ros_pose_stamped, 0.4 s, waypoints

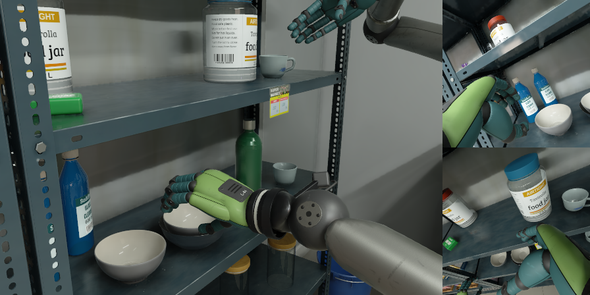R 403 45 499, 22 81 -54, 91 -37 -19, 96, tips 15 -12 123, 21 106 124, 4 106 125, -13 107 122, -28 104 102. L 467 384 202, 72 -13 -68, -69 -12 -71, 43, tips 15 -18 124, 21 -76 125, 4 -76 125, -12 -77 122, -27 -79 109. Camera 121 846 474, 51 -81 -27, -85 -53 0
right_pose: {position: {x: 0.4031, y: 0.0454, z: 0.4991}, orientation: {x: -0.754, y: -0.451, z: -0.345, w: 0.330}}
right_gripper: {position: 0.0960}
right_thumb: {thumb_x: 0.0149, thumb_y: -0.0120, thumb_z: 0.1231}
right_index: {index_x: 0.0211, index_y: 0.1056, index_z: 0.1242}
right_middle: {middle_x: 0.0039, middle_y: 0.1063, middle_z: 0.1253}
right_ring: {ring_x: -0.0126, ring_y: 0.1067, ring_z: 0.1216}
right_little: {little_x: -0.0282, little_y: 0.1043, little_z: 0.1022}
left_pose: {position: {x: 0.4665, y: 0.3845, z: 0.2025}, orientation: {x: -0.668, y: 0.628, z: -0.336, w: 0.216}}
left_gripper: {position: 0.0434}
left_thumb: {thumb_x: 0.0153, thumb_y: -0.0178, thumb_z: 0.1241}
left_index: {index_x: 0.0210, index_y: -0.0763, index_z: 0.1254}
left_middle: {middle_x: 0.0041, middle_y: -0.0761, middle_z: 0.1252}
left_ring: {ring_x: -0.0124, ring_y: -0.0768, ring_z: 0.1217}
left_little: {little_x: -0.0273, little_y: -0.0790, little_z: 0.1090}

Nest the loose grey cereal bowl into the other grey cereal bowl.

right_pose: {position: {x: 0.4032, y: 0.0454, z: 0.4991}, orientation: {x: -0.754, y: -0.451, z: -0.345, w: 0.330}}
left_pose: {position: {x: 0.4759, y: 0.3730, z: 0.1671}, orientation: {x: -0.601, y: 0.691, z: -0.300, w: 0.267}}
left_thumb: {thumb_x: 0.0154, thumb_y: -0.0174, thumb_z: 0.1242}
left_index: {index_x: 0.0210, index_y: -0.0764, index_z: 0.1255}
left_middle: {middle_x: 0.0041, middle_y: -0.0758, middle_z: 0.1252}
left_ring: {ring_x: -0.0125, ring_y: -0.0766, ring_z: 0.1216}
left_little: {little_x: -0.0273, little_y: -0.0788, little_z: 0.1090}
